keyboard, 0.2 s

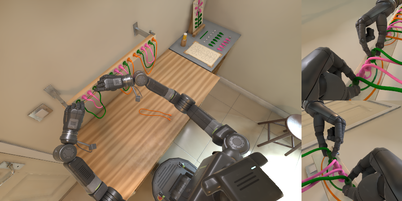R -282 627 404, -88 47 6, -43 -75 -51, 1, tips 16 36 124, 16 59 125, 6 45 63, -10 43 56, -22 42 51. L -351 627 317, -26 43 86, -44 74 -51, 1, tips 14 -36 125, 16 -59 126, 6 -45 64, -10 -43 57, -22 -42 51. Base. Camera 1100, -2 88 48, 100 2 0

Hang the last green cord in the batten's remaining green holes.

R> a1 f1 w1 x1 thumb 1 9 -5 index 2 -9 -5 L> a1 x1 thumb 0 -3 -1 index 1 4 -2 ring 0 0 -1
